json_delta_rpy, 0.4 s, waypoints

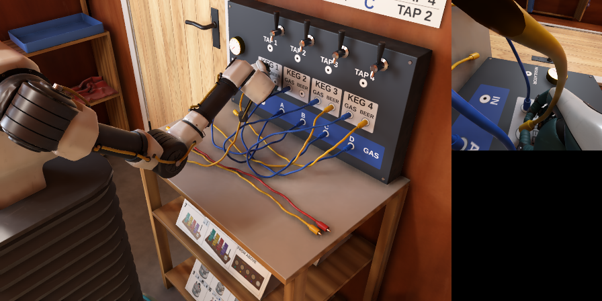R 758 -89 163, 88 -1 -47, 10 98 17, 3, tips 17 33 107, 19 56 110, 6 45 63, -10 43 56, -22 42 51. Base. Camera -162 -850 754, 56 59 -58, 71 -70 -4

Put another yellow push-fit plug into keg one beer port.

{"arm": {"position": {"x": 1.9, "y": -0.2, "z": 3.8}, "rotation": {"roll": -0.8, "pitch": -6.1, "yaw": -2.3}, "grip": 0.00, "thumb": {"thumb_x": 0.3, "thumb_y": 8.7, "thumb_z": -4.8}, "index": {"index_x": 1.4, "index_y": -11.0, "index_z": -6.1}, "middle": {"middle_x": 0.0, "middle_y": 0.2, "middle_z": -0.3}, "ring": {"ring_x": -0.1, "ring_y": 0.1, "ring_z": -0.2}, "little": {"little_x": 0.1, "little_y": 0.0, "little_z": -0.3}}, "base": {"forward": 0.3, "left": 0.0, "turn_left": 0.0}}
